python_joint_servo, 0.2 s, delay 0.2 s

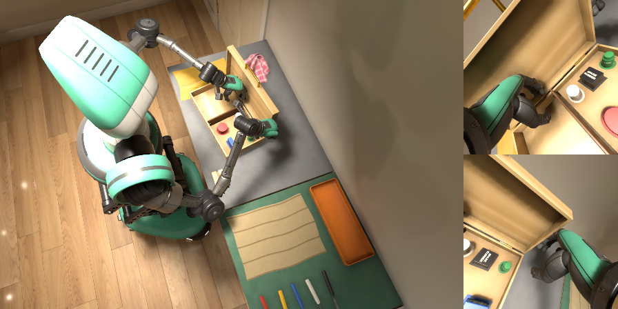R joints 39 16 -29 114 15 -98 30, 523 -89 135, 0 2 -100, 100 10 1, 44, tips 14 18 124, 23 77 126, 7 77 125, -10 40 66, -21 39 60. L joints 64 56 -68 125 39 -74 62, 480 138 91, 0 -1 -100, -99 10 0, 43, tips 15 -17 125, 24 -76 126, 6 -75 125, -10 -41 66, -22 -39 59. Torso joints 231. Base. Camera 210 -546 1230, 13 35 -93, 94 -34 0
right.servo_j([0.673, 0.287, -0.500, 1.997, 0.259, -1.711, 0.520])
right.gripper.move(0.044)
right.move_thumb(0.014, 0.018, 0.124)
right.move_index(0.023, 0.077, 0.126)
right.move_middle(0.007, 0.077, 0.125)
right.move_ring(-0.010, 0.040, 0.066)
right.move_little(-0.021, 0.039, 0.060)
left.servo_j([1.111, 0.984, -1.193, 2.173, 0.676, -1.297, 1.074])
left.gripper.move(0.043)
left.move_thumb(0.015, -0.017, 0.125)
left.move_index(0.024, -0.076, 0.126)
left.move_middle(0.006, -0.075, 0.125)
left.move_ring(-0.010, -0.041, 0.066)
left.move_little(-0.022, -0.039, 0.059)
torso.move(0.231)
base.move(0.000, 0.000, 0.000)

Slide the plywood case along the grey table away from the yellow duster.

right.servo_j([0.683, 0.282, -0.527, 1.995, 0.252, -1.720, 0.511])
right.gripper.move(0.043)
right.move_thumb(0.015, 0.018, 0.124)
right.move_index(0.025, 0.075, 0.126)
right.move_little(-0.021, 0.039, 0.059)
left.servo_j([1.107, 1.001, -1.189, 2.177, 0.680, -1.281, 1.071])
left.gripper.move(0.044)
left.move_middle(0.007, -0.078, 0.125)
left.move_little(-0.021, -0.039, 0.059)
base.move(-0.003, 0.008, -0.001)
